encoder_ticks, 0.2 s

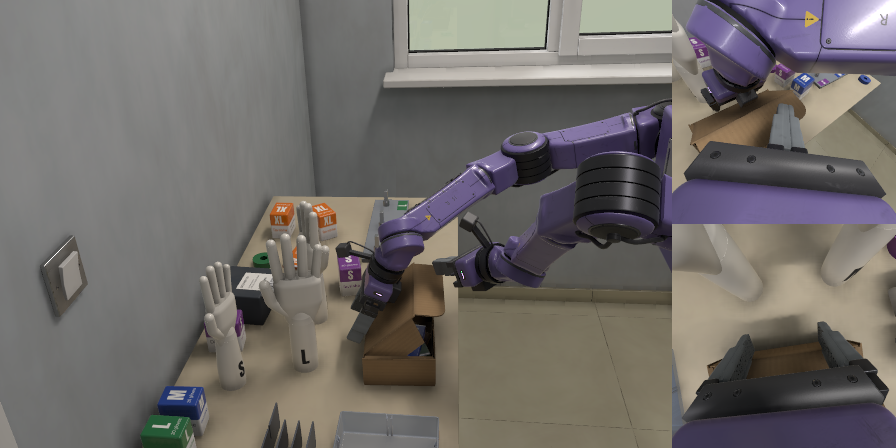R joints 79 4 85 51 44 72 32, 687 -11 69, 44 2 -90, 6 -100 0, 90. L joints 124 21 39 121 -17 41 123, 521 -24 194, 66 -61 -44, -67 -74 2, 0. Torso joints 770. Base. Camera 507 1106 896, 16 -87 -47, -99 -15 -6
2944,2097,3016,2630,2549,2869,2410,90,3456,2290,2492,3430,1857,2512,3452,0,770,0,0,2048

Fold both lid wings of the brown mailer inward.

2947,2081,3021,2595,2578,2892,2366,90,3396,2276,2487,3390,1806,2529,3462,0,769,0,0,2048
